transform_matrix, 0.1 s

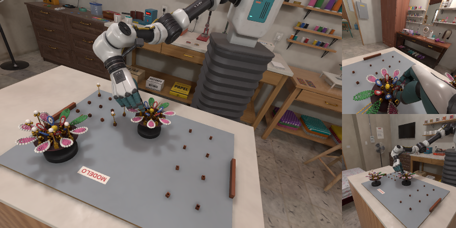R 534 -437 122, -6 51 -86, 96 27 9, 4, tips 14 34 125, 15 62 126, 7 44 70, -10 41 62, -21 40 57. Base. Camera 1015 -361 475, -80 5 -60, -7 98 16
matrix: -0.272 0.960 -0.064 0.534 0.818 0.265 0.511 -0.437 0.508 0.087 -0.857 0.122; gripper: 0.004; thumb: 0.014 0.034 0.125; index: 0.015 0.062 0.126; middle: 0.007 0.044 0.070; ring: -0.010 0.041 0.062; little: -0.021 0.040 0.057
base: 0.000 0.000 0.000

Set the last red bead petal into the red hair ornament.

matrix: -0.272 0.960 -0.063 0.534 0.818 0.265 0.511 -0.436 0.508 0.087 -0.857 0.120; gripper: 0.000; thumb: 0.015 0.038 0.124; index: 0.016 0.058 0.125; middle: 0.006 0.043 0.071; little: -0.021 0.039 0.057
